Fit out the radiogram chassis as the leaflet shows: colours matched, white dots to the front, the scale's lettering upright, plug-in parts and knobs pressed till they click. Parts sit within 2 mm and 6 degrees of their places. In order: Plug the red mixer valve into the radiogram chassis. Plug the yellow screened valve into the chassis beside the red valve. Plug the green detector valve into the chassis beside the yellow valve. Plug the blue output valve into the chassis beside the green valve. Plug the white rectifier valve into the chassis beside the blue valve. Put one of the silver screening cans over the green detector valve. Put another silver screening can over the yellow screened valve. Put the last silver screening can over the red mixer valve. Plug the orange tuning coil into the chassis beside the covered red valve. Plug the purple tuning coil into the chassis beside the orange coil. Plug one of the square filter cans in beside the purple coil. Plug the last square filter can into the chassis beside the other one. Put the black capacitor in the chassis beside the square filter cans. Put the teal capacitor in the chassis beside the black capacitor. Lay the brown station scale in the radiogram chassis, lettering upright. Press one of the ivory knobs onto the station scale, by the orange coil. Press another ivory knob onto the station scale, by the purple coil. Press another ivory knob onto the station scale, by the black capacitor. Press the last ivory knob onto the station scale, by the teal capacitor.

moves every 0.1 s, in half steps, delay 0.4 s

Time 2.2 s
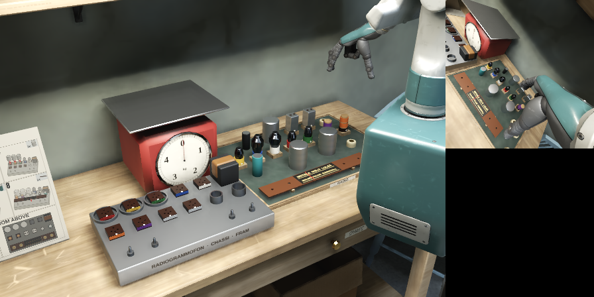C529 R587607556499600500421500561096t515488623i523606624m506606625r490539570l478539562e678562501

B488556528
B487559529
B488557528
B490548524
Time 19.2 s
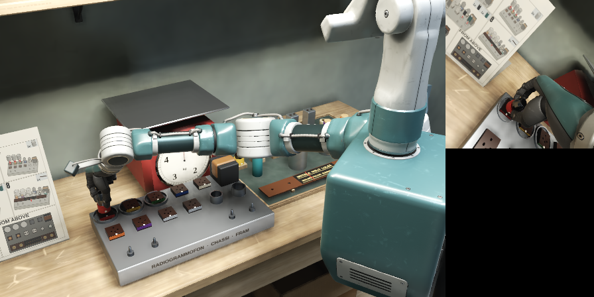C529 R420666492500600500438500578021t515525624i524561625m506562625r490543556l478542551e518624490

R503524497i498488495
R503530497m500487494
R503534497
R503538497t502525493m500489496
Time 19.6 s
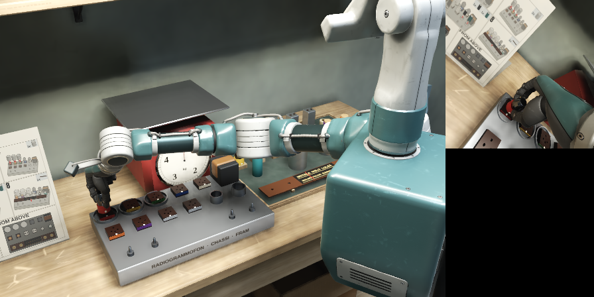C529 R420666492499600500438500578021t515526624i524561626m506562625r490543556l478542551e518624490

hold
R503528497
R503518497
R503508497
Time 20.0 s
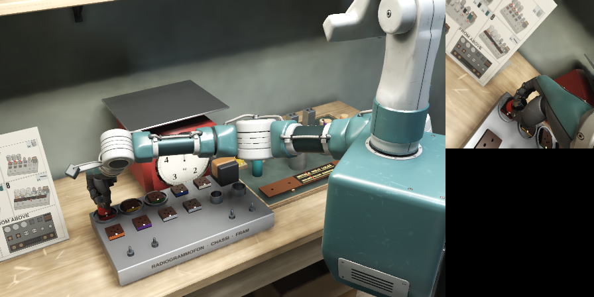C529 R420668492499600500438499578021t515525624i524560625m506561624r490543556l478542551e518625490

R501506496
hold
hold
R501500496
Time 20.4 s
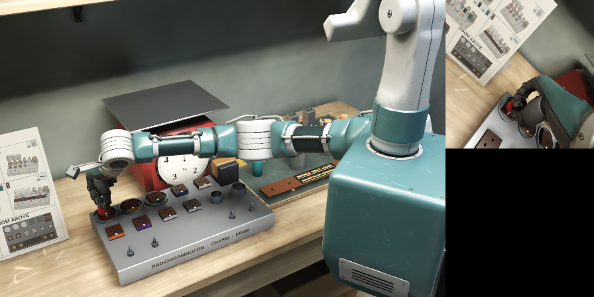C529 R420668492499600500438499578021t515526624i524561625m506562625r490543556l478542551e518625489

R501494498
R501492498
hold
hold
R501498498
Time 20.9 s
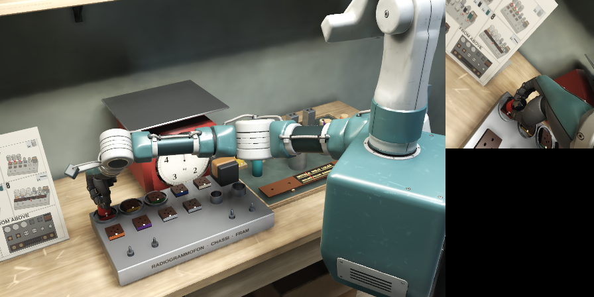C529 R420668492500600500438500578021t515526624i524561625m506562625r490543556l478542551e518625490

R501504498t502519494i498491497m499491496
Rt500507499i499497499m500497499
Rt500499500i500501500m500501500
Rt500499500i500501500m500502500
Rt500498500i500502500m500503500
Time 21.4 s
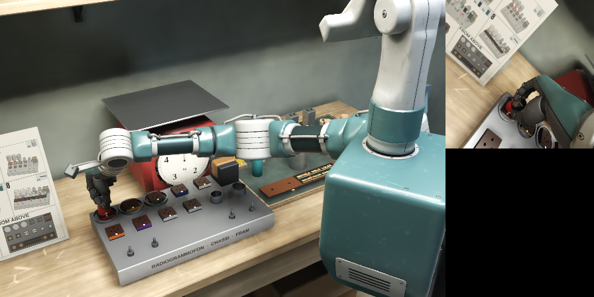C529 R420668492500600500438500578021t515526624i524561625m506562625r490543556l478542551e518625490

Rt500498500i500502500m500503500
Rt500495500i500508500m500507500r500499501l500499501
Rt501493500i500510500m500509500r500499502l500500503
Rr500499505l501498505
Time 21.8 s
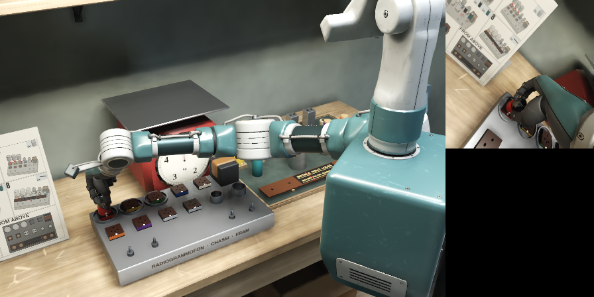C529 R420668492500600500438500578024t515524624i524562625m506563625r490543556l478542551e518625490

Rt500499500r500499504l501499503
R501494496t500503500r500499506l501498505
R501466496r500499505
R506436495t500501500i499502500m500502500r500499505e495468509
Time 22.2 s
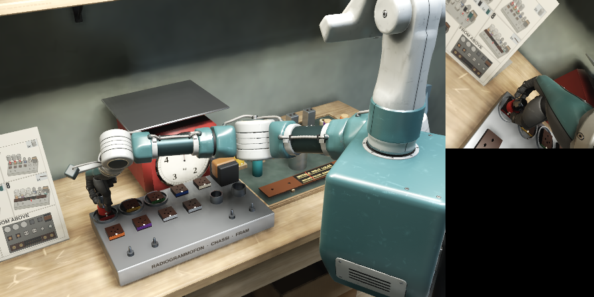C529 R420668492500600500438500578036t515519624i524569625m506570625r490542557l478541552e518626490

R525424484r500500502l500500502e506468523
R550436471500502500500r500500501e520482531
R581464465e542506543
R600486471500504500500e556518550
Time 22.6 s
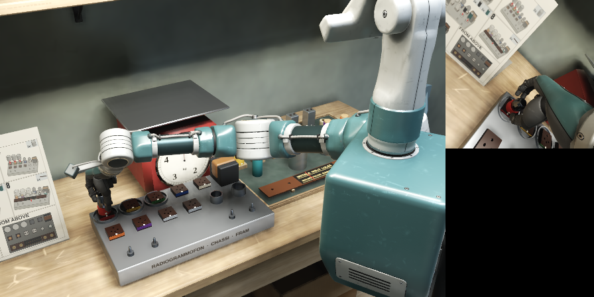C529 R420666492500600500438500578040t515519624i524573625m506574625r490541563l479539558e518625490

R610502501499504498500
R610504530499504498500
R608506550499504498500
R607504554
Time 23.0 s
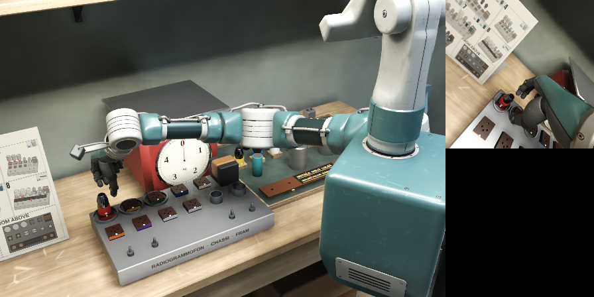C529 R429654488499600500438499579042t515519624i523575625m506575625r490540566l478539560e523621497

R607502554499504498500e601500552
R605502553e607494548
R605502553501504498500e611492541
R605504553501504498500e615488533
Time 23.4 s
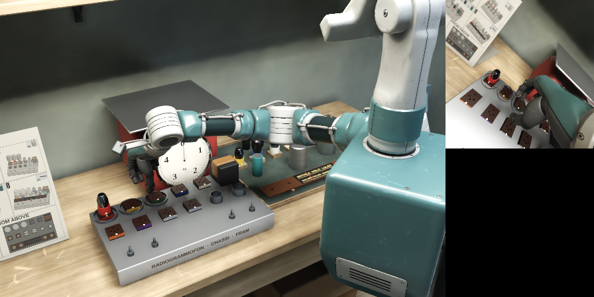C529 R451654492499600500441499580042t515519624i523575625m506575625r490540566l478539560e539625509

R605502553
R603502553498504499500
R603500553
R605502553501504498500
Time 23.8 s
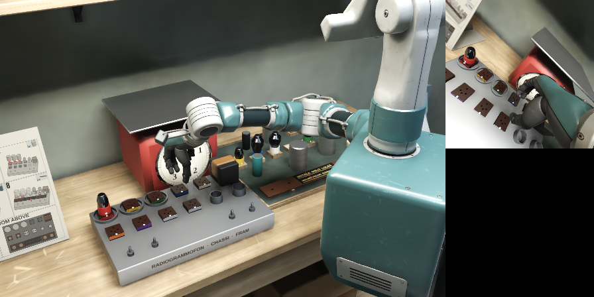C529 R472655504500600500442500582042t515519624i523575625m506575625r490540566l478539560e561625518

R605502553501504498500
R603500553
R603500555498504499500
R595500559
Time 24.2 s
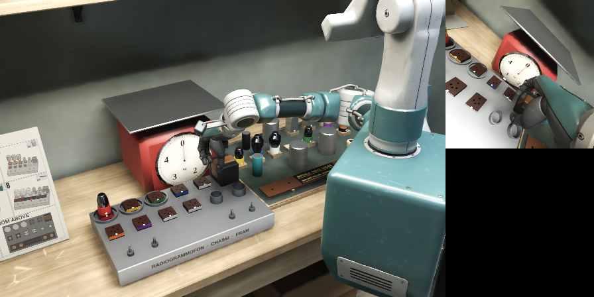C529 R494655515499600500445500583042t515519624i523575625m506575625r490540566l478539560e586621522

R559502576501504498500
R514502594501504498500
R472504604500504500500
R451504604502504501500
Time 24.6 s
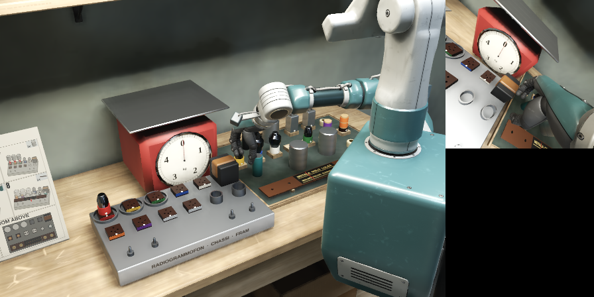C529 R515656527500600500447500585042t515519624i523575625m506575625r490540566l478539560e611609519

R444508600502504501500
R449514589502504499500e434534518
R467530557
R488542521
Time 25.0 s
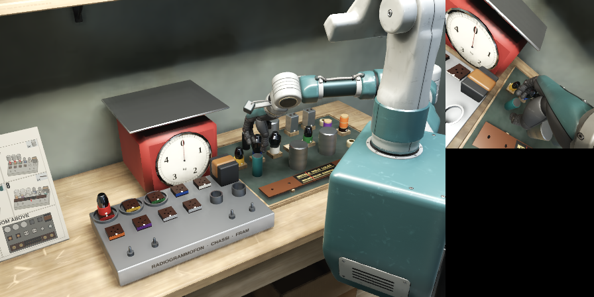C529 R521656545500600499449501586042t515519624i523575625m506575625r490540566l478539560e617605517

R500534500
hold
hold
hold
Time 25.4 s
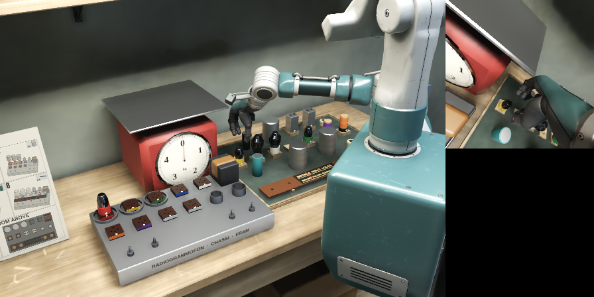C529 R511660563500600499451501587042t515519624i523575625m506576625r490540566l478539560e604612521

R499498496
hold
hold
hold
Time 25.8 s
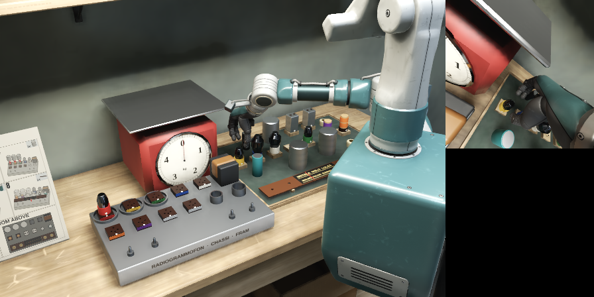C529 R511664564500600500451500587042t515519624i523575625m506575625r490540566l478539560e604614521

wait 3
R495518503
R491538508
R494552507
R498548501t500503500i500498500m500497500
R501538496t500505500i500496500m500495500
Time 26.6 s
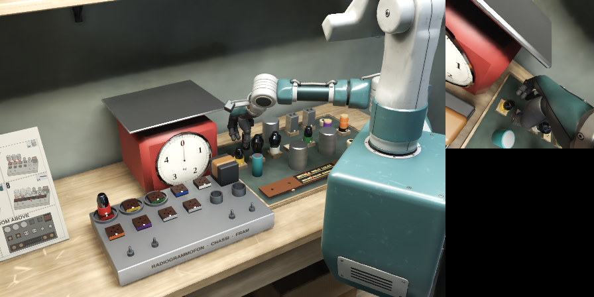C529 R511664563500600500451500587042t515519624i523575625m506575625r490540566l478539560e604614521

R502526494t500505500
R501514496t500505500i500496500m500495500
Rt500504500i500496500m500495500
Rt500504500i500496500m500495500
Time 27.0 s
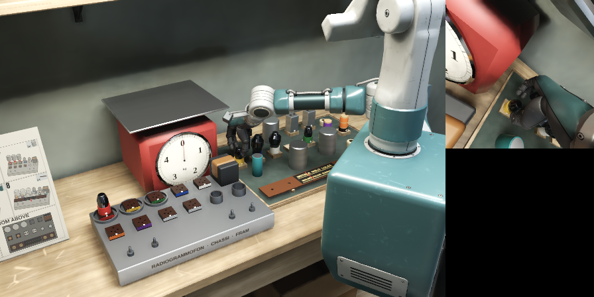C529 R509674565500600500451500587039t515520624i523574625m506574625r490540566l478539560e602617521

Rt500499500i500496500m500495500
Ri500496500m500495500
Ri500496500m500495500
Ri500496500m500495500
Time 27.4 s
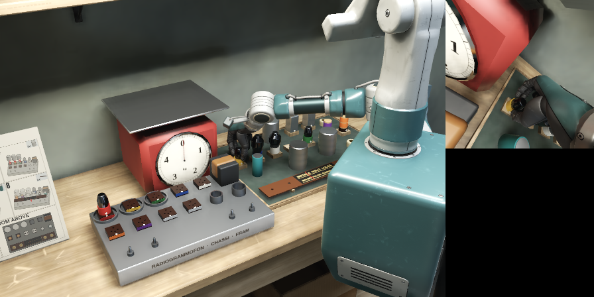C529 R509677565500600500451500587028t515525625i523569625m506568625r490540566l478539560e602618521

Ri500498500m501500500
Rt500508499m500499499l501500499
Rt501514497i500497499m500496498r500500497l501500497
Rt501517496i499494498m499493497
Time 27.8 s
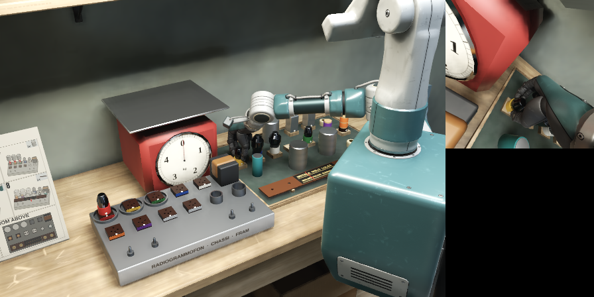C529 R509677565500600500451500587025t515524625i523565625m506562625r490540566l478539560e602618521

Rr500500497l501500497
R501488498t501516496i499492497m500491496r500500497l501500497
R501470498
R501442498i499492498r500500497l500500498
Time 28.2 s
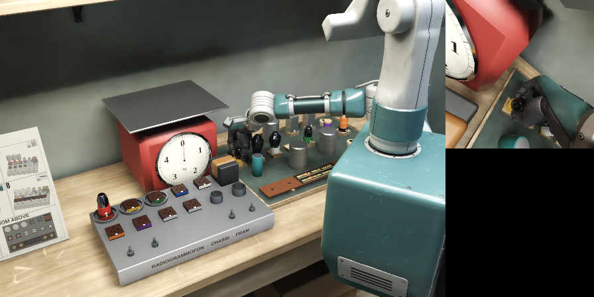C529 R509677565500600500451500587022t515526624i524564625m506562625r490540564l479539558e602618521

R499414498r500501497l500500498
R506400485500502500500
R519400464r500501498l500501498
R535424435
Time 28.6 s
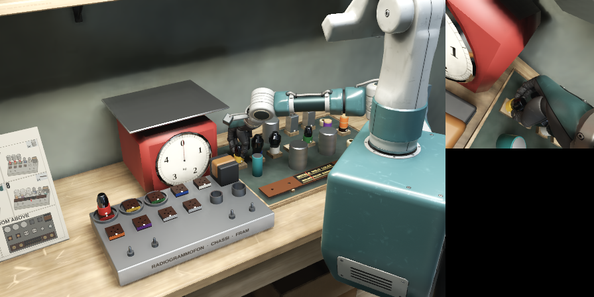C529 R509673565500600500451500587021t515526624i524563625m507562625r490540561l479539555e602617521

R548458412t501517495m499490496r500501498
R553488397l500501499
R551502390t502517495
R533508387498500501500i499491497r499501499l500501499
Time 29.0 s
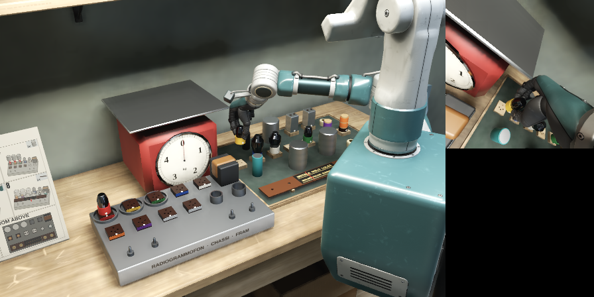C529 R512655561500600500452500587021t515526624i524563625m507562625r490541558l479540553e605612521

R502512384
R464514394
R428514412e411556528
R402512436
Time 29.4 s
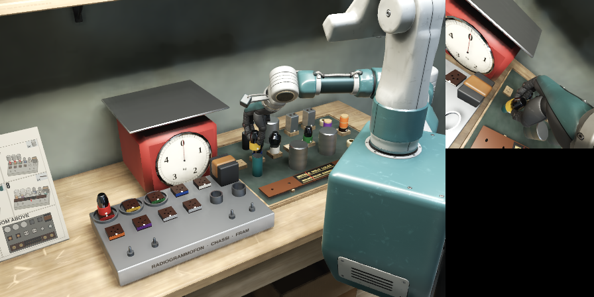C529 R522652540500600501452499588021t516527624i524564625m506562625r490542556l478541551e616605518

R389508451
R386510461
R385508465
R387506467
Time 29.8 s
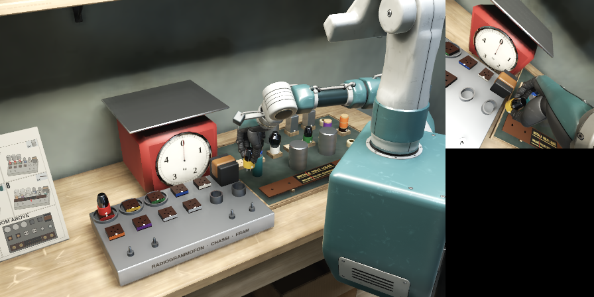C529 R513654521500600500452500588021t516527624i524563625m506561625r490542556l478541551e609611520

R387506467e382520483
R386506469
R386506469
R386508469501500502500
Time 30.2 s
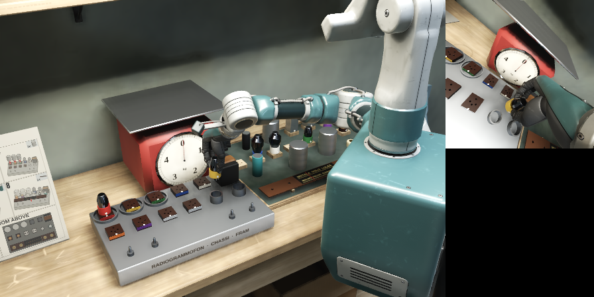C529 R489656514501600499452501587021t516527624i524563625m506561625r490542556l478541551e581623522

R384506469
R386506469
R386506469
R404512472e419490447
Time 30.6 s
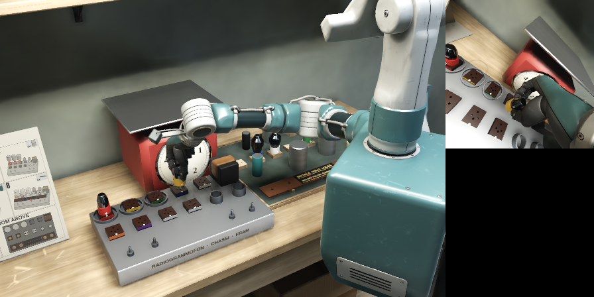C529 R466658508501600499452501587021t516527624i524563625m506561625r490542556l478541551e557626517

R435520481
R467522491
R490512497501500502500
hold
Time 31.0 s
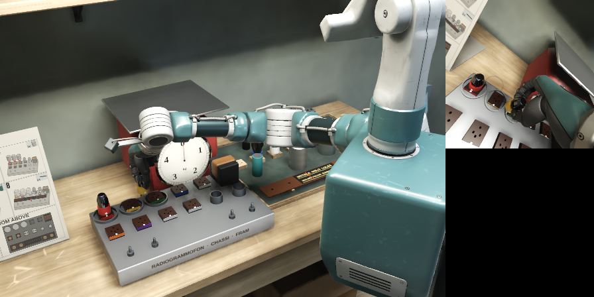C529 R443660502501600499452501587021t516527624i524563625m506561625r490542556l478541551e536626506

hold
R501500498
hold
hold
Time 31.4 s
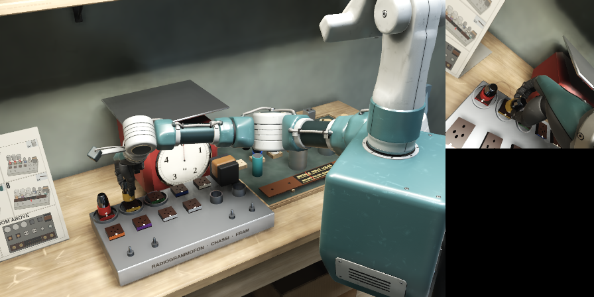C529 R436663500500600500452500588021t516527624i524563625m506561625r490542556l478541551e529626501

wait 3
R503506497
R505516497
R505520497
R503518497
R503520497
